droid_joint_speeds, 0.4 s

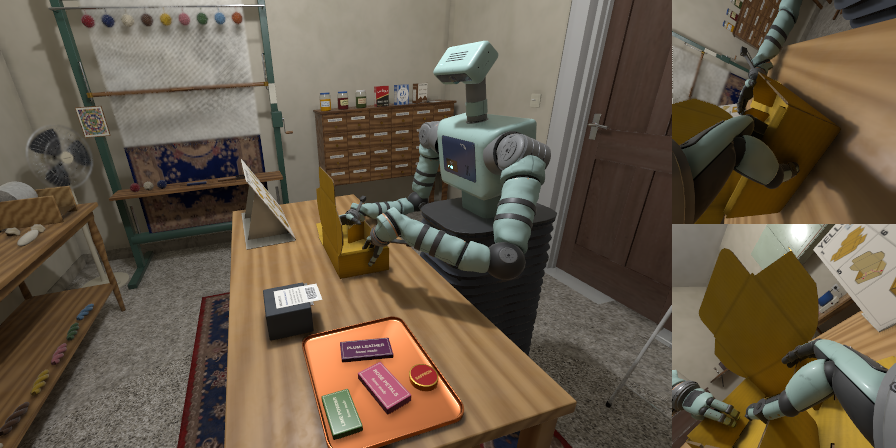R joints 10 13 -1 96 117 -56 14, 476 -106 79, 0 100 0, 99 0 11, 71, tips 23 -1 105, 18 82 106, 7 84 105. L joints 36 39 -30 107 92 -80 -29, 471 104 40, 26 -6 -96, 3 100 -6, 14, tips 12 -29 103, 17 -56 105, 3 -55 104. Torso joints 212. Base. Camera 788 999 576, -22 -90 -39, -96 26 -6

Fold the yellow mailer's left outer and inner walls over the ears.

[0.00, 0.00, 0.00, 0.00, 0.00, 0.00, 0.00, 0.11, 0.000, 0.000, 0.000, 0.000, 0.000, 0.000, 0.000, 0.000, 0.000, -0.14, -0.02, 0.17, -0.12, 0.33, 0.15, -0.45, 1.00, 0.000, 0.000, 0.000, 0.000, 0.000, 0.000, 0.000, 0.002, -0.002, 0.000, 0.000, 0.000, 0.000]
